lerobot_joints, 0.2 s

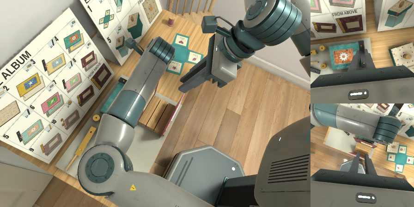R joints 105 27 -74 133 -85 94 92, 450 -41 266, 30 16 -94, 29 -95 -7, 20. L joints 79 7 -84 93 -121 95 88, 644 -66 49, 34 3 -94, 8 -100 0, 19. Torso joints 634. Base. Camera 433 277 732, 11 -42 -90, -86 -50 13
{"right_j1.pos": 104.9, "right_j2.pos": 26.8, "right_j3.pos": -74.3, "right_j4.pos": 133.4, "right_j5.pos": -85.0, "right_j6.pos": 93.6, "right_j7.pos": 91.9, "right_grip.pos": 15, "left_j1.pos": 79.0, "left_j2.pos": 6.9, "left_j3.pos": -83.9, "left_j4.pos": 93.3, "left_j5.pos": -120.9, "left_j6.pos": 95.0, "left_j7.pos": 88.3, "left_grip.pos": 15, "t1.pos": 633.6, "forward.pos": 0.0, "left.pos": 0.0, "turn_left.pos": 0.0}

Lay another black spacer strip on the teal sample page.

{"right_j1.pos": 104.9, "right_j2.pos": 26.8, "right_j3.pos": -74.3, "right_j4.pos": 133.4, "right_j5.pos": -84.9, "right_j6.pos": 93.6, "right_j7.pos": 91.9, "right_grip.pos": 15, "left_j1.pos": 78.4, "left_j2.pos": 6.9, "left_j3.pos": -84.3, "left_j4.pos": 93.1, "left_j5.pos": -121.5, "left_j6.pos": 94.5, "left_j7.pos": 88.2, "left_grip.pos": 12, "t1.pos": 633.5, "forward.pos": 0.0, "left.pos": 0.2, "turn_left.pos": 0.0}
